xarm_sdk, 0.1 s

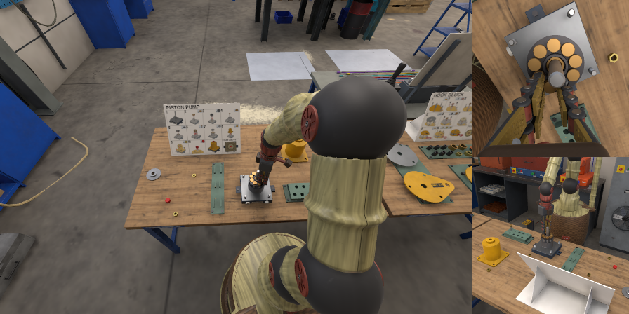R 404 -140 984, 0 1 -100, 73 -69 -1, 17. Base. Camera 43 160 1734, 56 -25 -79, -40 -92 0
arm.set_servo_cartesian([404.2, -140.1, 983.6, -179.6, -0.1, 46.6])
arm.set_gripper_position(111)
base.move(0.0, 0.0, 0.0)

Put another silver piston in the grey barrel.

arm.set_servo_cartesian([404.4, -140.7, 983.6, -179.8, -0.1, 46.6])
arm.set_gripper_position(183)
base.move(0.1, 0.1, 0.0)
